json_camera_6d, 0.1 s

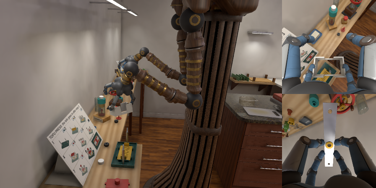R -170 -226 1866, -70 46 54, -71 -48 -51, 44, tips 0 -32 178, 33 2 178, 2 32 177, -31 -2 177. L -153 25 1296, -35 56 75, 28 -70 66, 159, tips 0 87 180, 75 0 179, 4 -92 179, -93 4 179. Base. Camera 1659, 4 -94 -33
{"right": {"position": [-0.170, -0.226, 1.866], "rotation": [-0.025, 0.747, -0.664, -0.710, -0.481, -0.514], "gripper": 0.044, "thumb": [0.000, -0.032, 0.178], "index": [0.033, 0.002, 0.178], "middle": [0.002, 0.032, 0.177], "ring": [-0.031, -0.002, 0.177]}, "left": {"position": [-0.153, 0.025, 1.296], "rotation": [-0.893, -0.439, -0.093, 0.277, -0.702, 0.656], "gripper": 0.159, "thumb": [0.000, 0.087, 0.180], "index": [0.075, 0.000, 0.179], "middle": [0.004, -0.092, 0.179], "ring": [-0.093, 0.004, 0.179]}, "base": [0.000, 0.000, 0.000]}

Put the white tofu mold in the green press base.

{"right": {"position": [-0.170, -0.227, 1.865], "rotation": [-0.025, 0.747, -0.665, -0.710, -0.481, -0.514], "gripper": 0.029, "thumb": [0.002, -0.019, 0.172], "index": [0.015, -0.011, 0.169], "middle": [-0.010, 0.017, 0.170], "ring": [-0.017, 0.010, 0.170]}, "left": {"position": [-0.140, 0.032, 1.275], "rotation": [-0.891, -0.411, -0.193, 0.173, -0.701, 0.692], "gripper": 0.145, "thumb": [0.000, 0.087, 0.180], "index": [0.076, 0.000, 0.180], "middle": [0.000, -0.085, 0.181], "ring": [-0.086, 0.000, 0.181]}, "base": [0.000, 0.000, 0.000]}
